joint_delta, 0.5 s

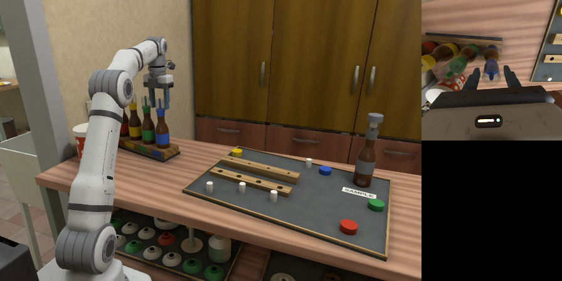R joints -13 28 56 0 97 16, 625 135 1352, -1 0 -100, -5 -100 0, 54. Torso joints 590. Base. Camera -334 -500 1662, 85 37 -38, 39 -92 -1

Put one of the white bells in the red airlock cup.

R508510392496590491494 B500500500
